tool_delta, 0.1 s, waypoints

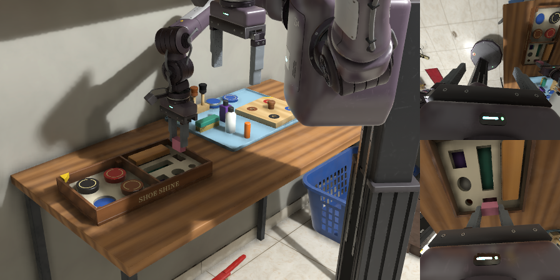R -82 650 1310, -1 100 0, -66 -1 75, 37. L 51 315 940, 0 100 0, -56 0 83, 110. Base. Camera 734, 0 44 90, 100 -1 0

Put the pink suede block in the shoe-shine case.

R496499516493514499497 L500500500500500501500 B500500501
